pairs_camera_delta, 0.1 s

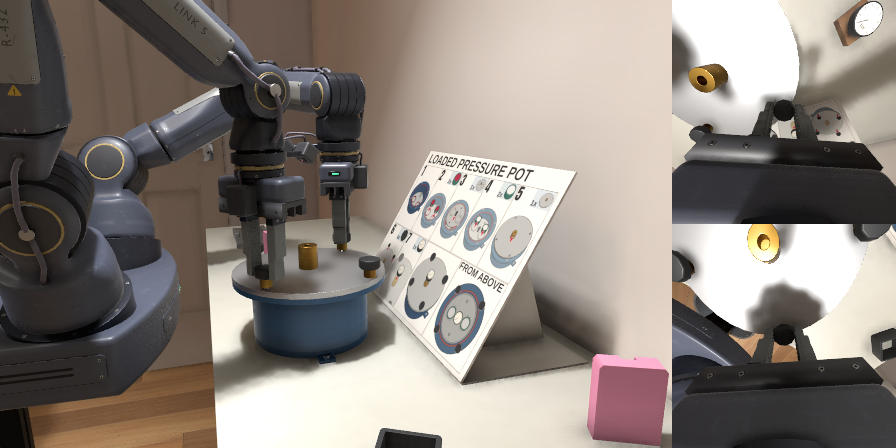R -93 57 659, 3 98 21, 82 10 -57, 29. L 10 16 831, 3 98 22, 16 -22 96, 29. Base. Camera 327, -3 -98 -21

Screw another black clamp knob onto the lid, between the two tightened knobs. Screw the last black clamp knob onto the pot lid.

R: position x=+0 y=+0 z=+1 rotation rx=+0.3 ry=+4.0 rz=+0.4 grip=-10 | L: position x=+0 y=+0 z=+1 rotation rx=+0.2 ry=+3.9 rz=+0.9 grip=-9 | base forward=+0 left=+0 turn_left=+0.0
